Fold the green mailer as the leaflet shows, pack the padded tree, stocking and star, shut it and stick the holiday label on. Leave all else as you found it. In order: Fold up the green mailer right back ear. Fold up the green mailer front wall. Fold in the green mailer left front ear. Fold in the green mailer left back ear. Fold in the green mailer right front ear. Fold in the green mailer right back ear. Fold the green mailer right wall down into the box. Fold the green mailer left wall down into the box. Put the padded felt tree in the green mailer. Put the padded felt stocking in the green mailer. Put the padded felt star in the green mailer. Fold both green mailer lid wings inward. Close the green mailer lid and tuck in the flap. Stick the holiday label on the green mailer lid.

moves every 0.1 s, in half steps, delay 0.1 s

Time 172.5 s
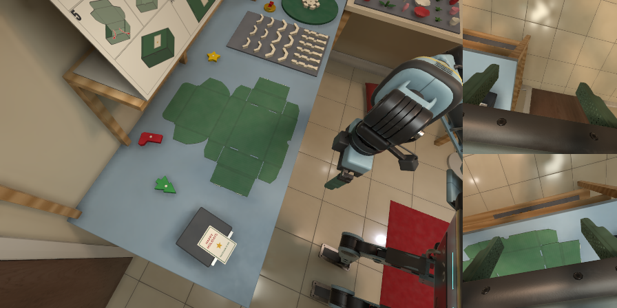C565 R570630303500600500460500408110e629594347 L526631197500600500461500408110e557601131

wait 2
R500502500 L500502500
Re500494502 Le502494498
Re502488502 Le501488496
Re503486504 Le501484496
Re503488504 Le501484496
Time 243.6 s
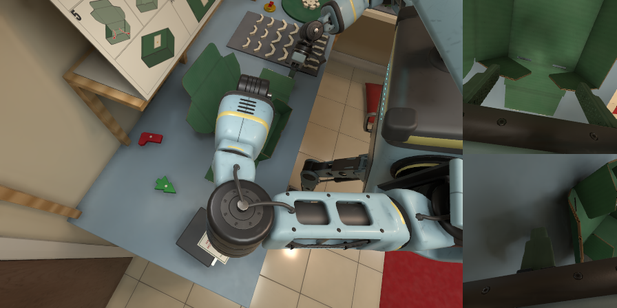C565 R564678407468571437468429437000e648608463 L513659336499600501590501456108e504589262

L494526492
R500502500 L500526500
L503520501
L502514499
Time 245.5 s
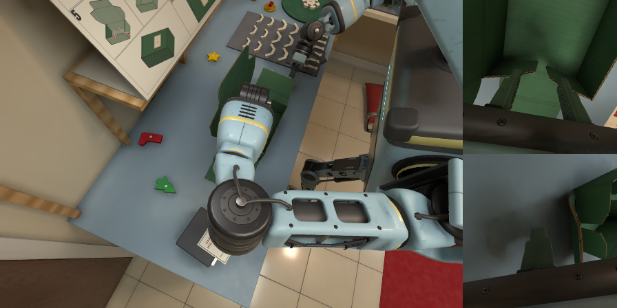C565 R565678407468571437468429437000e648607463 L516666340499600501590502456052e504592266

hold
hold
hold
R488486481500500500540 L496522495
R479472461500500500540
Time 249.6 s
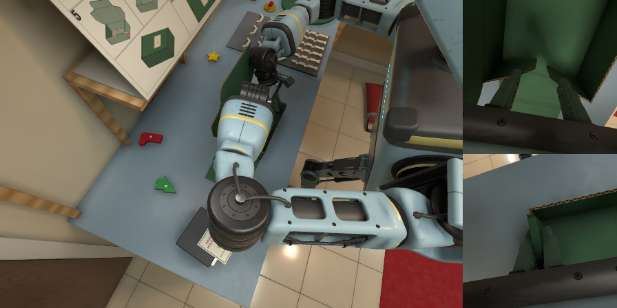C565 R553676379542588477455499411010e583610444 L516666341499600501589501455052e504592266

R500528500501500497497
R500538500501500497505
R500542500
R500540500e500514496
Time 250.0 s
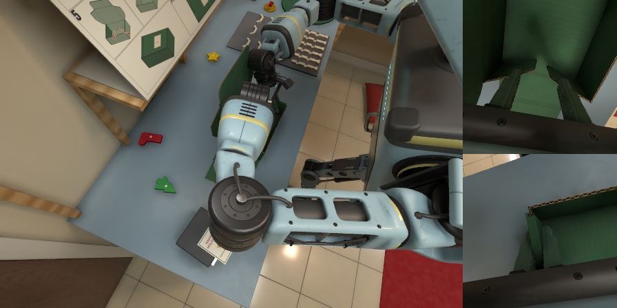C565 R553679379543588478455500411010e582612443 L516666341499600501589501455052e504592267

R500538500e498512494
R504536498
hold
hold
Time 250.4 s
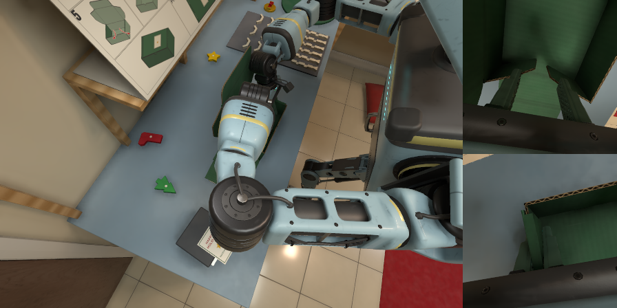C565 R552681380539590481455500411009e582611443 L516666341499600501590501455051e504592267

hold
R506522498 L485494465497498497460
R506516498 L475472435497496497460
R506508498 L470478413499496498460
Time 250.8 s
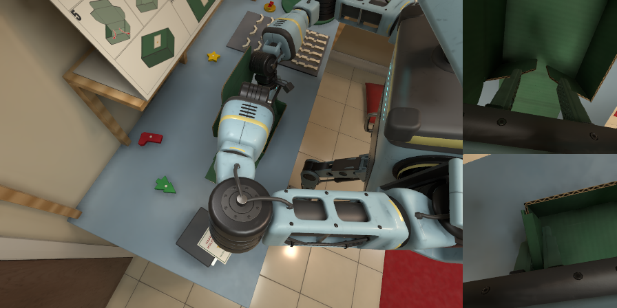C565 R552681380539590481455500411009e582611443 L514664334500600500590500457034e504591259

R506502500 L465494406500496500466
R512502512494498490500 L466520404
R520506526496496491500 L468538409500496500500e525512414
R521508535497496493500 L476564428e520522439
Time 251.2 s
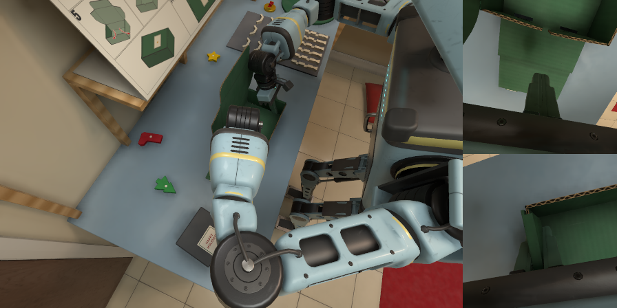C565 R553680382541589480457500410009e584610445 L507666313500600501591500459000e508592239

R522508536497498493500 L481580449498496501500e512532467
R518508533497498493500 L489558474
R516508528 L495520493
R511514517
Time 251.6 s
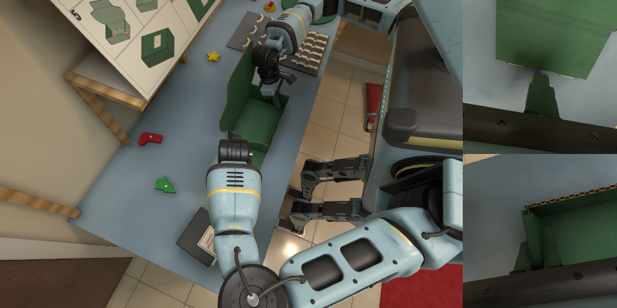C565 R556680388541589481460499408009e588610448 L504677306500600500592500461000e510596234

R507518506499502492500
R505518502
L498502501
hold
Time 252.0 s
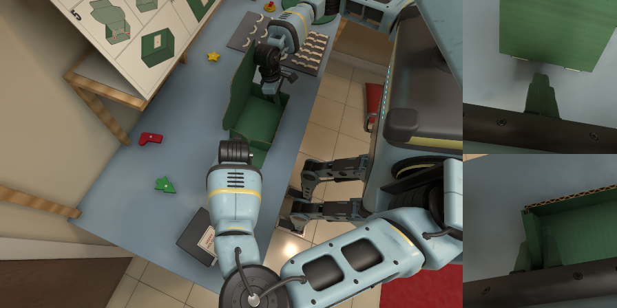C565 R556681389540590483460500408009e589610449 L504677306499600500592501461000e510596234

hold
hold
hold
L499500503
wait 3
L502512499
L504522498
L504524498
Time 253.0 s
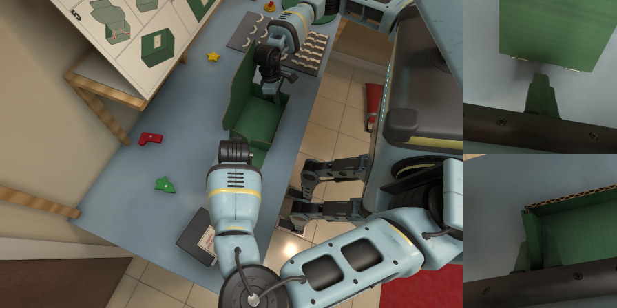C565 R556681389540590483460500408009e589610449 L505679306499600500592500461000e510597234

L503520501
L503518501
L500514500
hold
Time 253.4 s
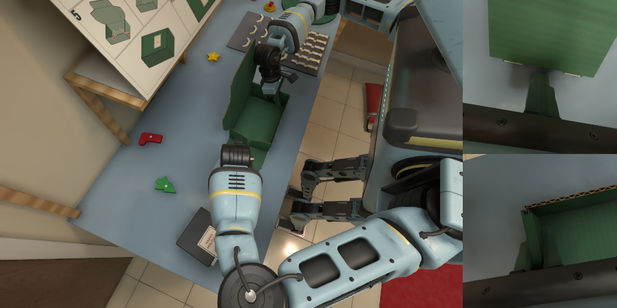C565 R556681389540590483460500408009e589610449 L506682306499600500592501461000e510599235

hold
L498508501499500498500
hold
hold
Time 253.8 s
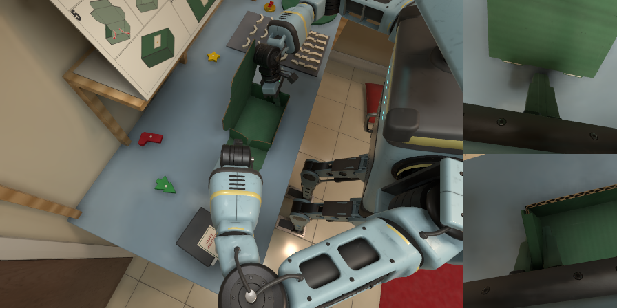C565 R556681389540590483460500408009e589610449 L506682306500600500592500461000e510599235

L503508512
L507506521
L509506527
L507506523
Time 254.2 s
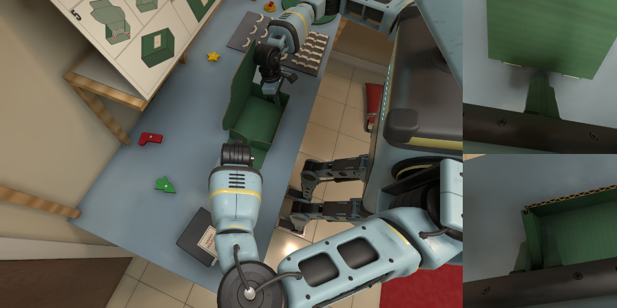C565 R556681389540590483460500408009e589610449 L506682308500600500592500461000e509599237

L506506515
L505506513
R506514498 L505500513
L505494513
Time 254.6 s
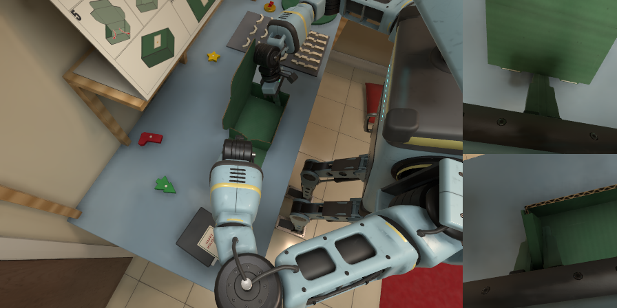C565 R556681390540590483460501408009e589610449 L507682309499600499592500461000e509599238

L506490515509500496500
L504486516517500493500
L505488513520500491500
L506490515520500491500
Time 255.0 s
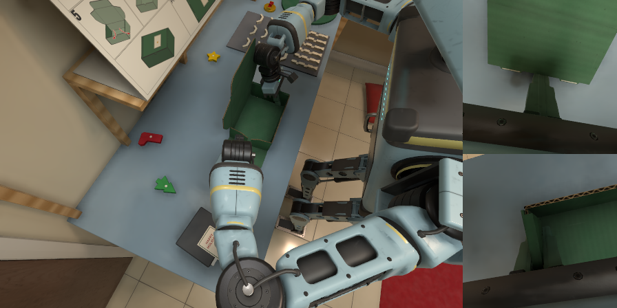C565 R556681390540590483460501408009e589610449 L507680309502600504592500461000e510599234

L506494515526500489500
L506496515533500486500e522506458
L506498515537500485500
L506498515537502485500
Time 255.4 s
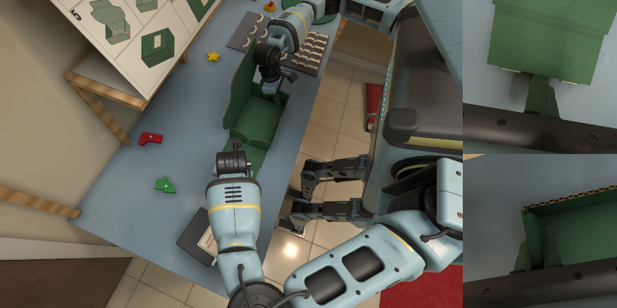C565 R557681390540590483460501408009e589610449 L507679310510596526593500462000e515600225

L506498515534502483500
L505498513534500483500
L503498512535500485500
L501498508535500485500
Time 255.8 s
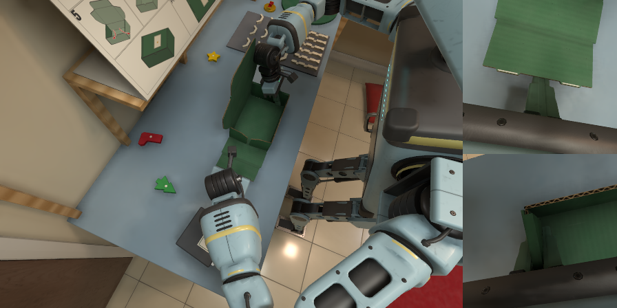C565 R556681390540590483460501408009e589610449 L509679312520587546592499461000e520604217

L500498506533500486500
L500498504529500488500
L500498504518500492500
L499500503507500497500
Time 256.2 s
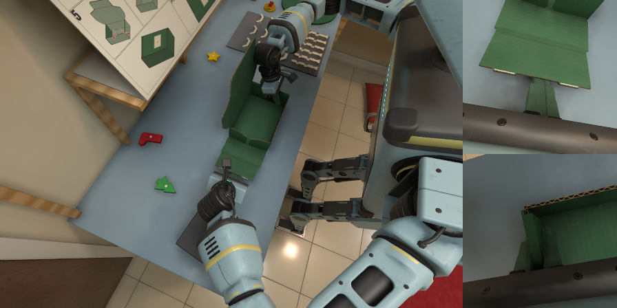C565 R556681390540590483459500409009e589610449 L509678313527572564592500461000e524608214

hold
hold
L507486523
L516470543
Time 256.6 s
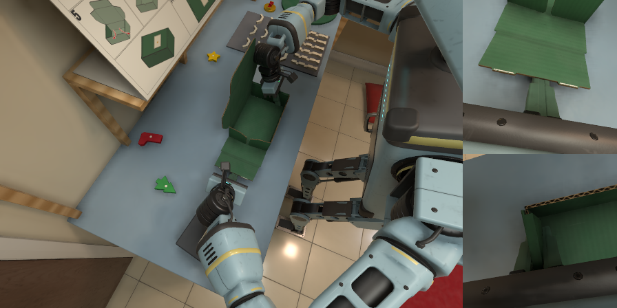C565 R556681390540590483459501409009e589610449 L509677314527571565592500461000e523608214

L521462554e478484525
L527466549500500500500
L558478534
L585494516502504506500
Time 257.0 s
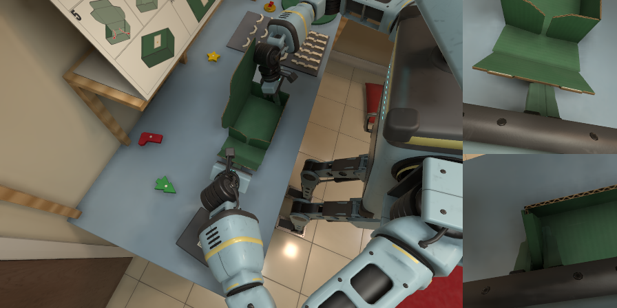C565 R556681390540590482458500409009e589610449 L514670323527571565592500461000e520606218

L558496499514530529500
L521498498524558553500
L500502500527572565500e502506499
L498500501529576568500
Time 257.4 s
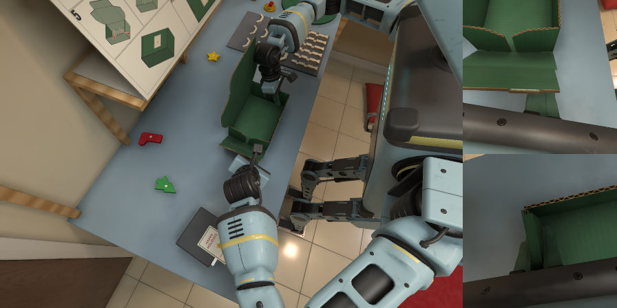C565 R556681390540590482459500409009e589610449 L525670323527571565567535435000e522606215

L500500500531576567500
L500502500530574566500
L498502501529574568500e500502500
L498500501527570565500
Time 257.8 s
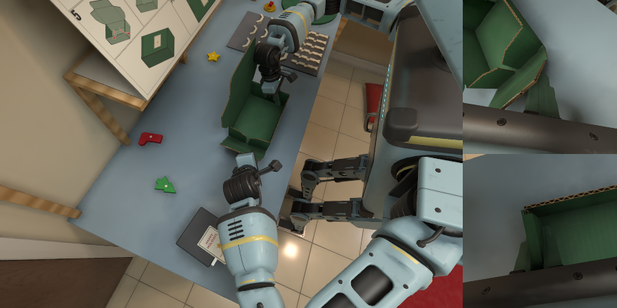C565 R556681390540590483459501409009e589610449 L525670323527571565509566425000e523608215

L498500501516544539500
L498500501505516513500
hold
hold
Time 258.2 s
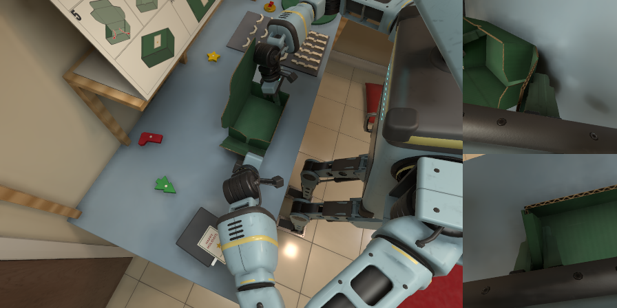C565 R556681390540590482459501409009e589610449 L525669323527571565472571435000e523608215

L509474522497500493540
L519450546494502485540
L521446556492502482540
L519458555491500480531
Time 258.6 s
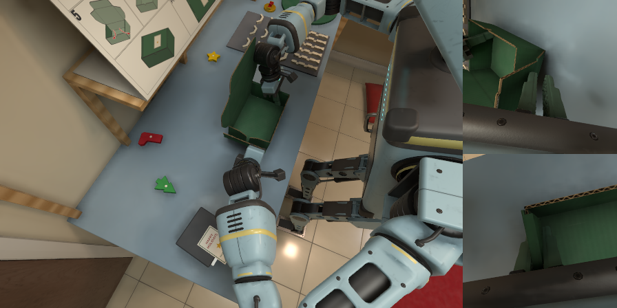C565 R556681390539590482458500409009e589610449 L528661331534571562478570432031e517607222

L518482553492500482500e468498557
L517504551492500482500e471506560
L512530538492500482500e482520549
L506544524491500484500
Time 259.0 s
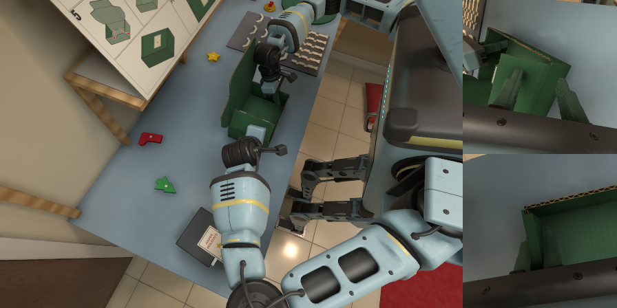C565 R556681390540590482458500409009e589610449 L532660340543569558486568428047e512608234

L501540513484504492500
L500530506472510501500
L500522504466512506500
L501518502464512508500
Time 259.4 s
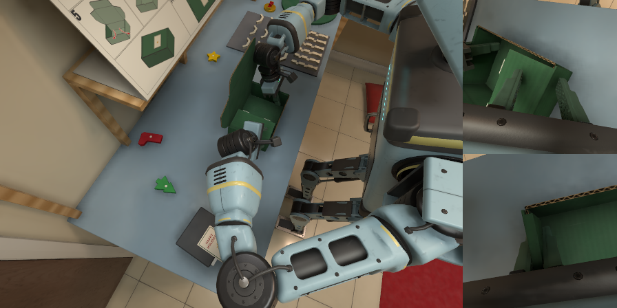C565 R556681390540590482458500409009e589610449 L533666343548575546486558420048e508608245

L501516502464514508500
L501516502466514506500
L501518502466514506500e488478574
L501516502466514506500e492478575
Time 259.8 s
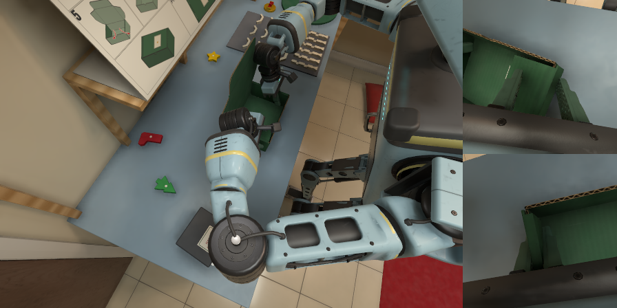C565 R556681390540590482458500409009e589610449 L533670344547586517474532409048e505604260

L503516501467514503500e497486575
L502518499467514503500
L502518499467514503500
L502516499468512502500
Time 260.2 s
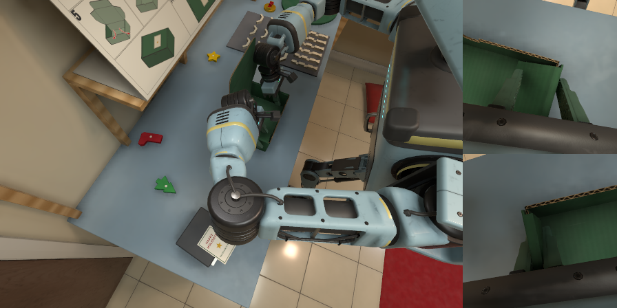C565 R556681390540590482458500409009e589610449 L534673344546589491463509407048e505601275

L500510500479508502500
hold
hold
hold
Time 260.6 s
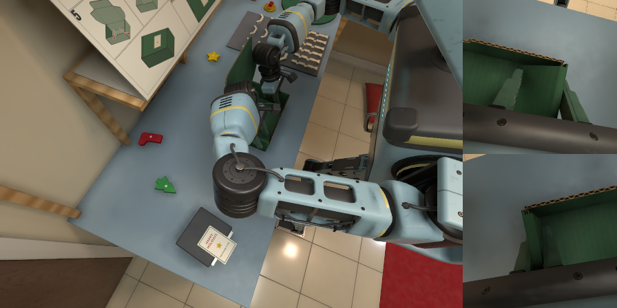C565 R556681390540590482458500409009e589610449 L534674344544588481460500408048e506602281

L491514484499500498460
L486522471
L487518475
L494506490
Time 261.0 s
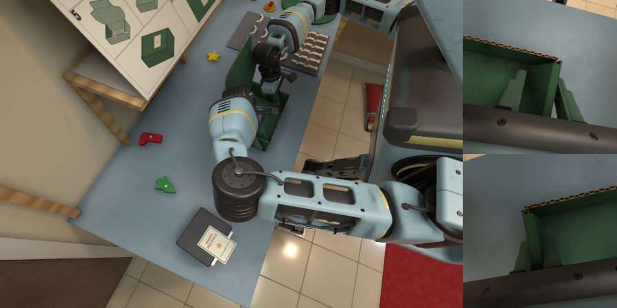C565 R556681390539590481458500409009e589610449 L533676341545587482460501408026e505603278

L494500492
L495496493
hold
hold
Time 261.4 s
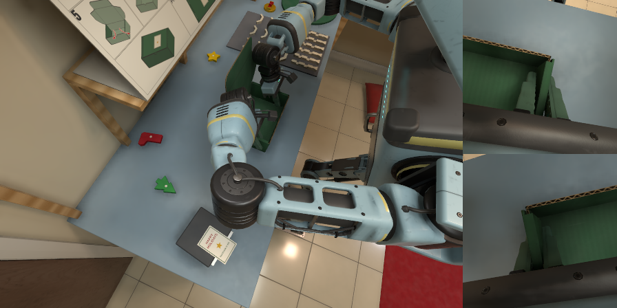C565 R556681390540590482458500409009e589610449 L532675339545587482460501408010e505602277

hold
L498514501498500501497
L498528501
L499536503498498501505
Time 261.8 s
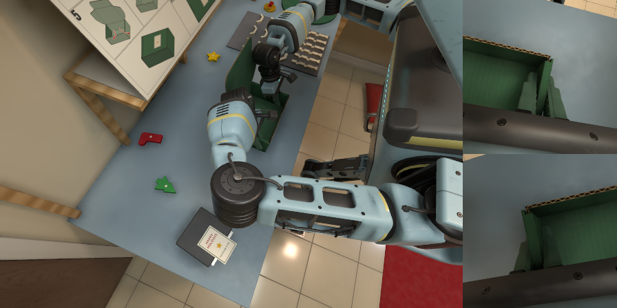C565 R556681390540590482458500409009e589610449 L532676339545587481460501408010e505603278

L499544503
L501542502502498499500
L503538501
L504536500
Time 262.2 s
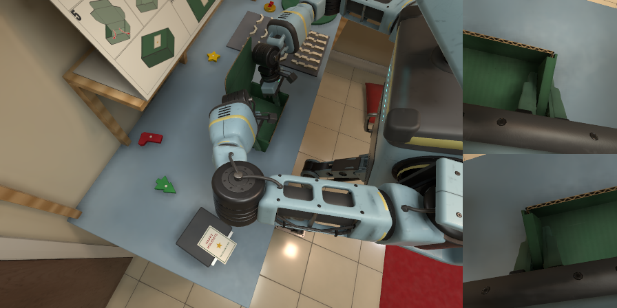C565 R556681390540590482458500409009e589610449 L531680340541589481459500409009e505604278

hold
hold
hold
R508506503495498489527 L508518499495498487540
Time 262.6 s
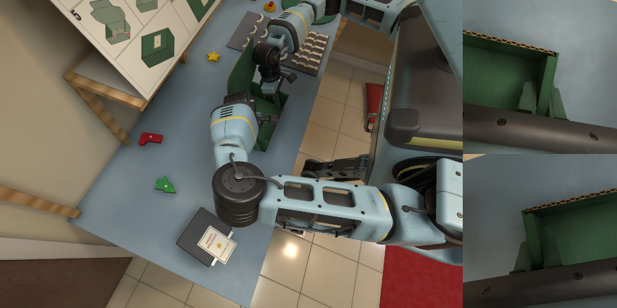C565 R556681390540590482458500409009e589610449 L531680340539590482459500409009e505604278

R506498504 L508504499e501506502
R505490507 L508492499
R500482506498500494500 L506478498496498491500
R495454504503500507500 L500452500504498505500
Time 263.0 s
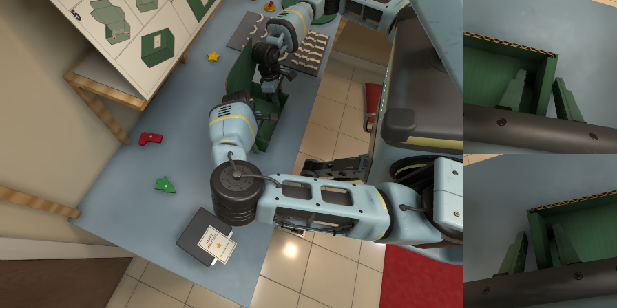C565 R557679391543588481459500409036e589609449 L532678340542589481460499408049e505603278

R492426501509500522500 L496426502511500521500
R493414503512500529500e519438520 L494416502512500529500
R494418507512502529500 L491422499512498528500
R499426529508504518500 L479448476508484518500e501444450
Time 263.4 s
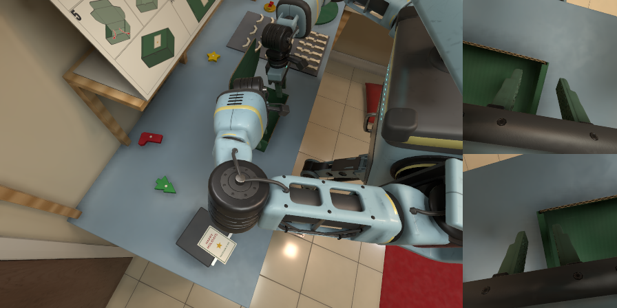C565 R555659392522597490459500409036e593597453 L530659339523597491462500407049e504589272

R503436549504508505500 L468474449504470509500e501468426
R509452546503520501500 L459488435500464504500
R515470535505532502500 L459492433499464503500
R519476531505536502500 L455488439501464502500
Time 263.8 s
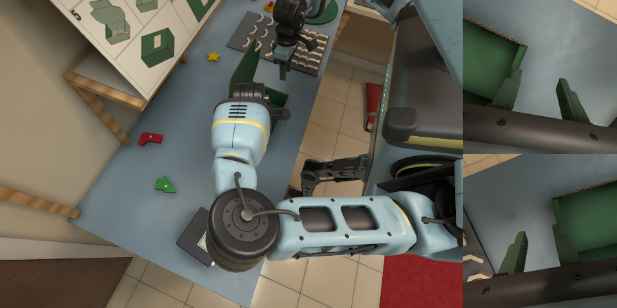C565 R556650401519598489446501416036e603592458 L522657327521598497485500401049e505584255

R524482527503536503500 L452490442501464502500
R528486525503538503500 L446492444501462502500
R531486526503538503500 L443494448501462502500e520494435
R531488526503536501500 L437496453502464499500
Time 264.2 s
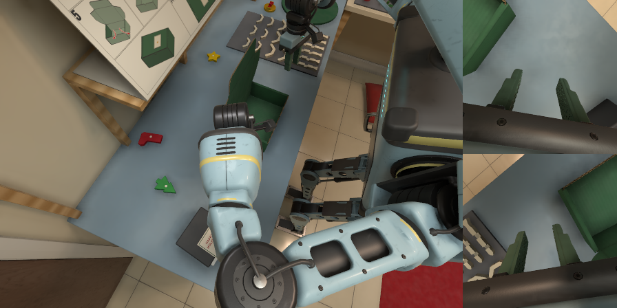C565 R563646407513598487423502437036e614590462 L509654314519598505516502401049e509584238

R532490524503536501500 L433498459502464499500
R532492524501536502500 L431506464502462499500
R532490524501536502500 L427506470502462499500
R533490523501538502500 L425510477501464497500
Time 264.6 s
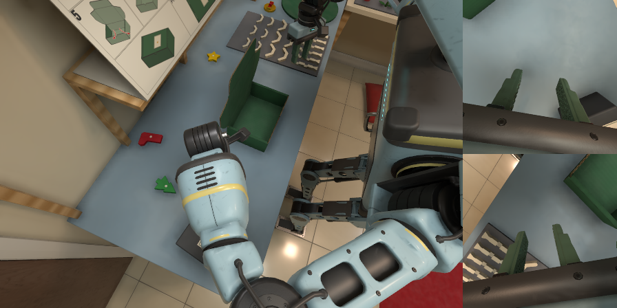C565 R569644412508599486410501457036e627590465 L496655307519598511540503408049e512585230

R533490523501538502500 L423512482501464497500
R533492523501536502500 L422516485503464497500
R533492523500536500500 L421516488503464497500e494508511
R533490521498536501500 L424518491503464497500e491506519
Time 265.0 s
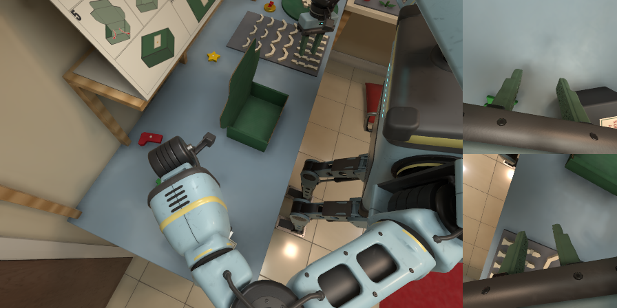C565 R577642417502599484401500487036e640591465 L477658303517597519566503425049e511588231

R533490523498536501500 L426518494503466497500
R535492522498536501500 L427518496502466495500
R535494522496536500500 L429518495502468495500
R535492522496536500500 L424518495502472495500
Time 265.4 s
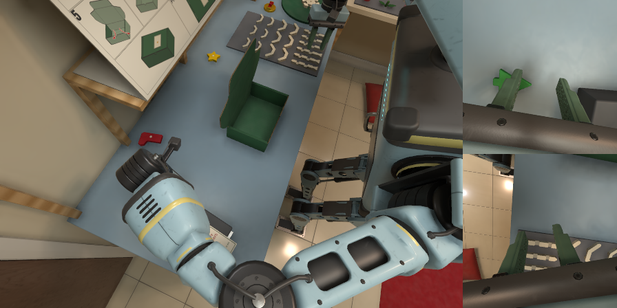C565 R584640421498598483401500511036e655592463 L463661302516596524581501441049e509591238

R533490523496538502500 L429518495503476497500
R533492521496538502500 L456512499501486497500
R532492519496534500500 L485504500500494500500
R521496513497520499500
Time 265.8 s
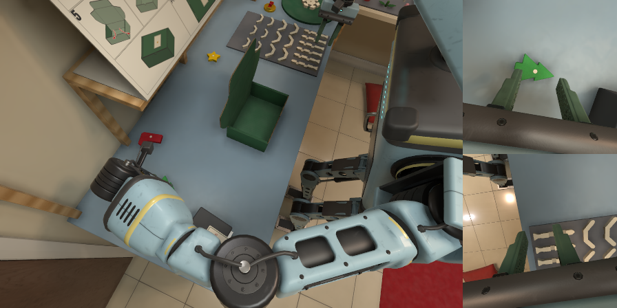C565 R592638426491598481408500540036e668593459 L453664302515595527587500451049e507595245

L499500498
hold
hold
hold
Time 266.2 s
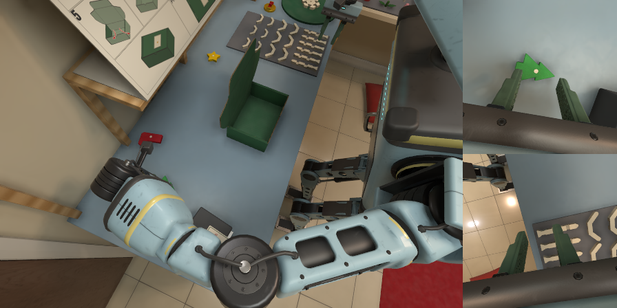C565 R592638426492598481409500541036e670593458 L453664301515595527587500451049e507595244

hold
R502498499 L502500499
hold
L501500497
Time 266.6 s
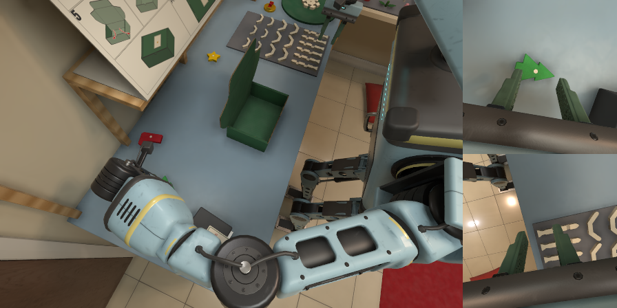C565 R592637426492598481409500541036e670593458 L453663301515595527587500451049e507594244

hold
hold
L501500502
L497508503500502500540
L490524506500506500540
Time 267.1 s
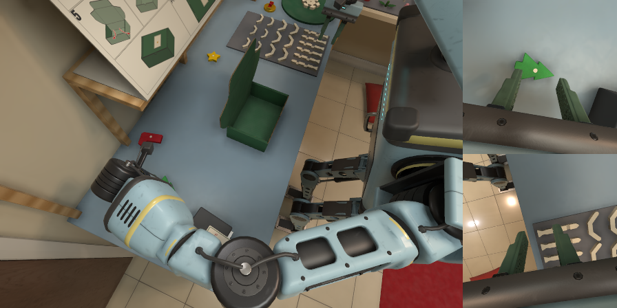C565 R592637426492598481409500541036e670593458 L453664301515595527587500451049e507595244

L486538508500508500540
L487538510500508500539
L490536508500506500500
L494534507500504500500
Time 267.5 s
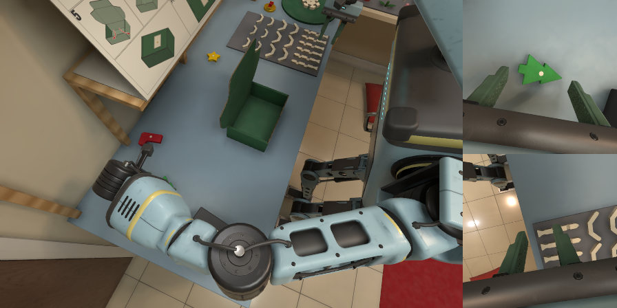C565 R592638426492598481409500541036e670593458 L450671303517595526584500446099e505600251

L496532506500504500500
L500528504
L502526506
L502524504
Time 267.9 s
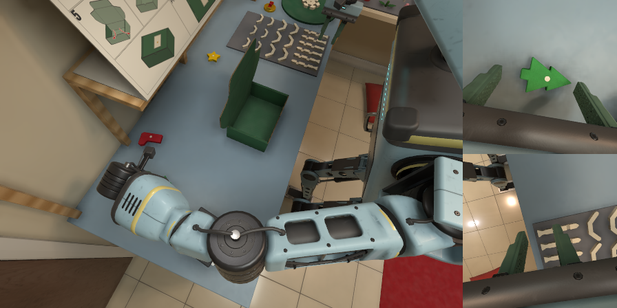C565 R592638426492598481409500541036e670593458 L450678304518595526583500445102e505604255

L502518504
hold
hold
hold
